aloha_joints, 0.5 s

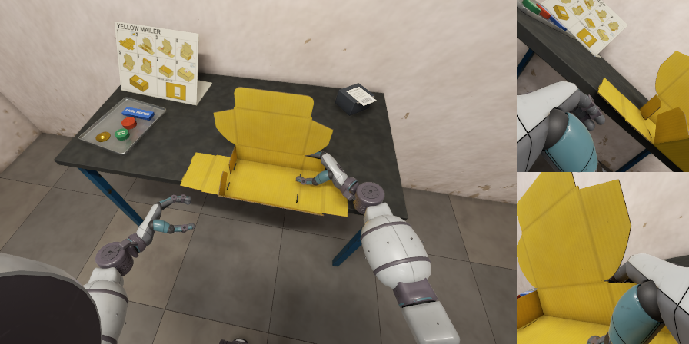R joints 21 21 -21 84 103 -35 -33, 665 -36 814, 8 86 -50, 90 15 41, 58, tips 22 20 152, 30 98 154, 5 98 154. L joints -16 13 20 97 108 -41 -17, 438 334 751, 46 -85 -27, -88 -47 0, 86, tips 21 -5 153, 30 -111 155, 6 -111 154. Torso joints 548. Base. Head 11 54. Camera 124 14 1518, 57 12 -81, 20 -98 0
[-0.273, 0.222, 0.349, 1.696, 1.888, -0.712, -0.305, 0.72, 0.021, -0.005, 0.153, 0.030, -0.111, 0.155, 0.006, -0.111, 0.154, 0.372, 0.371, -0.373, 1.469, 1.795, -0.606, -0.571, 0.48, 0.022, 0.020, 0.152, 0.030, 0.098, 0.154, 0.005, 0.098, 0.154, 0.548, 0.000, 0.000, 0.000, 0.200, 0.950]

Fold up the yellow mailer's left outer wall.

[-0.238, 0.294, 0.304, 1.763, 1.809, -0.649, -0.139, 0.72, 0.021, -0.005, 0.153, 0.029, -0.111, 0.155, 0.006, -0.111, 0.154, 0.369, 0.359, -0.362, 1.454, 1.806, -0.617, -0.620, 0.57, 0.006, 0.009, 0.151, 0.030, 0.095, 0.155, 0.006, 0.098, 0.154, 0.548, 0.000, 0.000, 0.000, 0.199, 0.951]
